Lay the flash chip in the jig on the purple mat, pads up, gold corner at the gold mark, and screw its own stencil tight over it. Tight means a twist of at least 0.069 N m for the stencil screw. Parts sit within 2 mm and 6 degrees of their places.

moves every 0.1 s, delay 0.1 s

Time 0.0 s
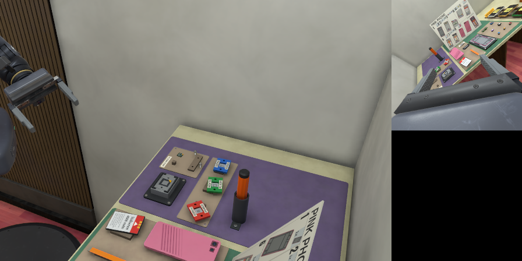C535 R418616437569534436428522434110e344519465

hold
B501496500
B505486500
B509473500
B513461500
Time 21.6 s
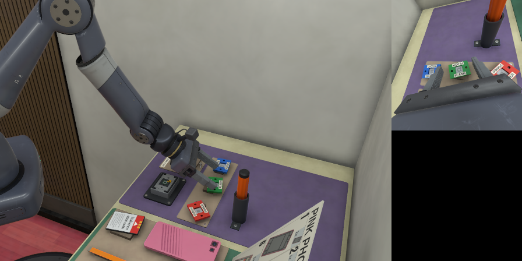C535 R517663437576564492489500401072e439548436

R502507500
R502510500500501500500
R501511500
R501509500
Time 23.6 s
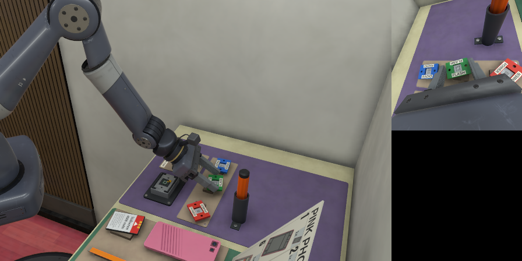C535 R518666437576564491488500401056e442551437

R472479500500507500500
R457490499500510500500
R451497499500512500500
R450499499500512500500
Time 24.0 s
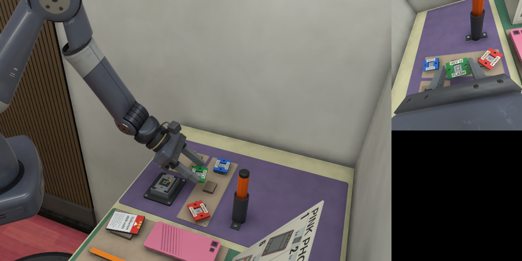C535 R504659436575564483477500403056e434543439

R453499499500511500500
R460501499500510500500
R474506499500507500500
R487511500
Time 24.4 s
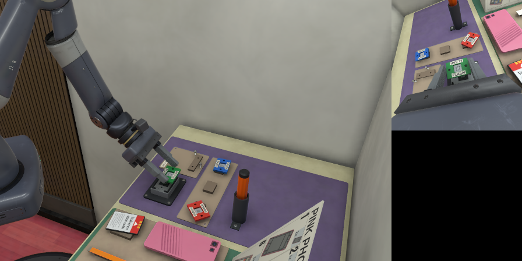C535 R486659436571564471462500407056e427539445

R495510500500501500500
R498506500500501500500
R500503499
hold
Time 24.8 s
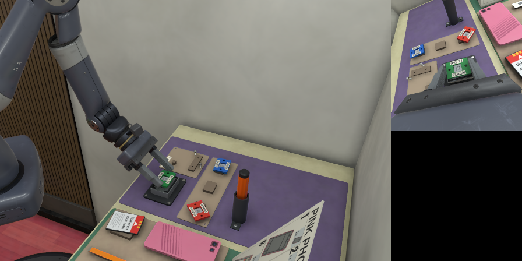C535 R484663436570564469460500408056e430542448

hold
hold
R499502500
R499504500
R500504500
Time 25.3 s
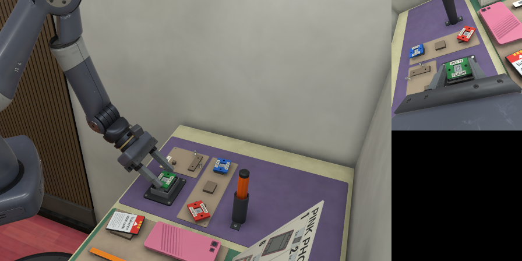C535 R484664436570564469460500408056e430543448

R500504500
R499504499
R499503499
hold
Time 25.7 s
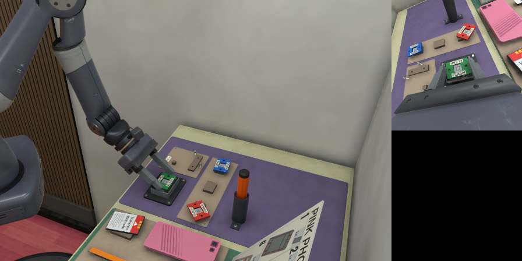C535 R484666436571564469460500408056e432544449

hold
R500502500500500500510
R500502500500500500508
hold
R499499499
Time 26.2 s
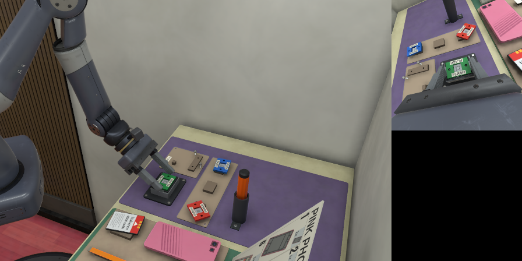C535 R484666436571564469460500408064e433545450

R499499499
hold
hold
R500495499
R500489500500500500472
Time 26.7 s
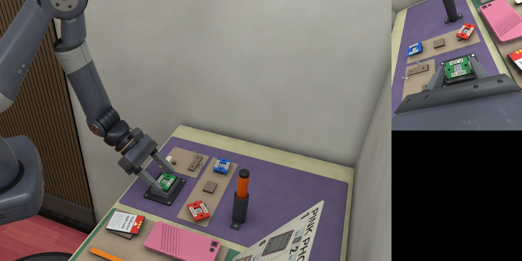C535 R484666436571564469460500408064e432545449

R504486503496501501500
R509486508491502503500
R513491512489504506500
R515496514489507509500
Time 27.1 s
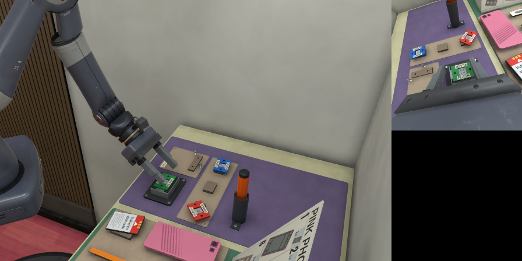C535 R487661438568563462458491410057e428542450

R516499514492509512500
R515500515496510514500
R515500515501510516500
R515500515506509518500
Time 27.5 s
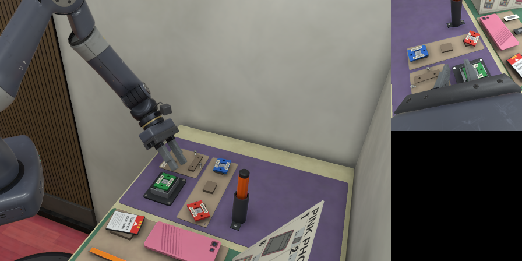C535 R493660445550569448450473417036e429545456

R515500513512508518500
R515500513516506518500
R514500512518503517500
R513500512520501516500
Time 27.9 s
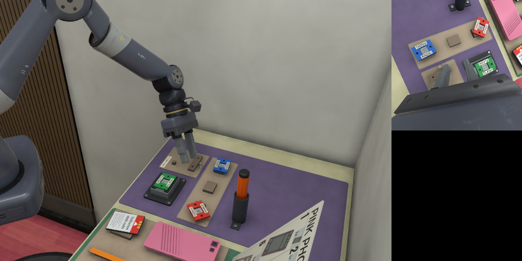C535 R500660452523588458449474418036e433547453

R512500512522499514500
R511501511522497511500
R509506509520496508500
R507511507518496506500
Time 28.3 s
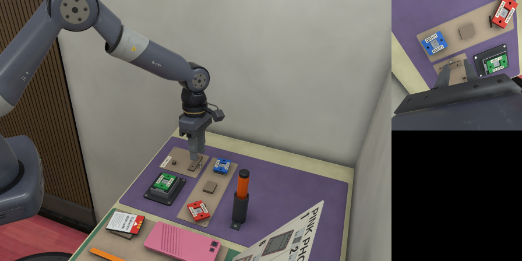C535 R506661457505599487455490411036e439550446

R504512504511498503500
R501510501
R499505500
R499502499500500500500
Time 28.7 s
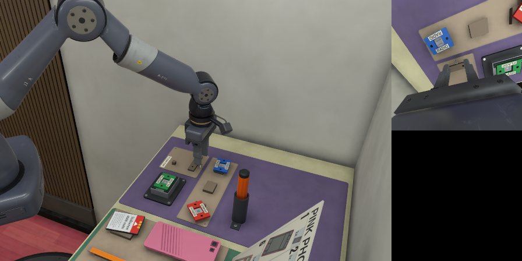C535 R508666459500600500457500410036e443554442

hold
hold
R499502501500500500482
R499505501
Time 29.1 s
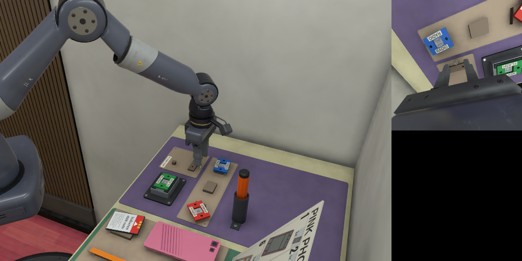C535 R508666459500600500457500410036e444554442

R499506501
R499506500
R499506500
R499506499
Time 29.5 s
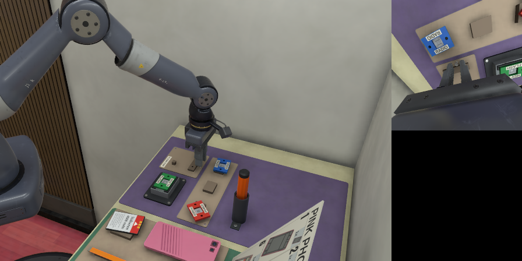C535 R507669459500600500457500410018e445556443

hold
hold
hold
R499499500500500500490
hold
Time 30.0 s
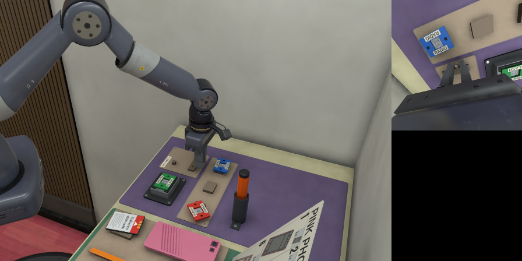C535 R507671459500600500457500410018e445557443

hold
hold
hold
R500499499500500499497
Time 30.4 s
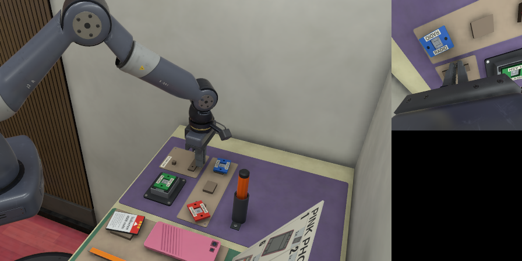C535 R507671459500600500457500410008e445557443

hold
R499499500500500500500
hold
hold
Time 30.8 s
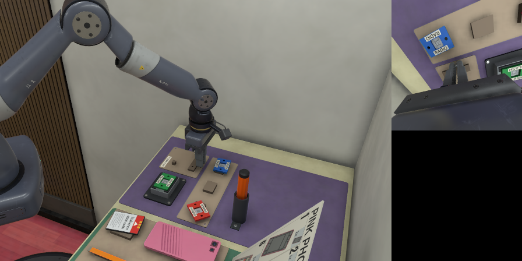C535 R508670459500600500457500410007e445557443

R499494499
R499486499
R496475497500499500500
R491469492500497500500
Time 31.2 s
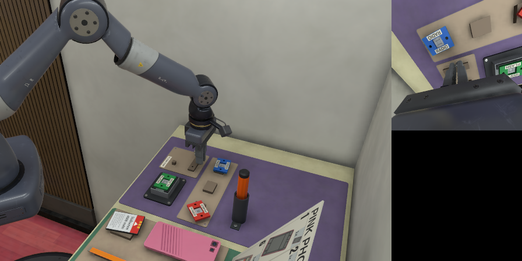C535 R507667459500600500457500410007e444555443

R480475480500493500500
R468487468500490500500
R461495463500487500500
R460498463500487500500
